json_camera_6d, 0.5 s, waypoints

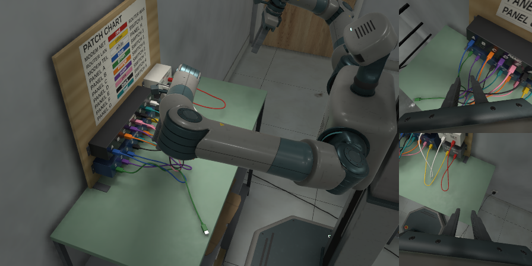R 236 -365 1576, -32 69 65, 9 -66 74, 34. L -141 31 1261, -40 78 49, -42 -63 66, 30. Base. Camera 1054, 2 -74 -67
{"right": {"position": [0.236, -0.365, 1.576], "rotation": [-0.942, -0.298, -0.155, 0.088, -0.664, 0.742], "gripper": 0.034}, "left": {"position": [-0.141, 0.031, 1.261], "rotation": [-0.817, -0.059, -0.573, -0.417, -0.627, 0.659], "gripper": 0.030}, "base": [0.000, 0.000, 0.000]}

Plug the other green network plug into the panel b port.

{"right": {"position": [0.236, -0.364, 1.576], "rotation": [-0.938, -0.307, -0.164, 0.089, -0.666, 0.740], "gripper": 0.034}, "left": {"position": [-0.065, 0.120, 1.211], "rotation": [-0.251, 0.274, -0.928, -0.958, -0.206, 0.198], "gripper": 0.033}, "base": [0.000, 0.000, -0.001]}
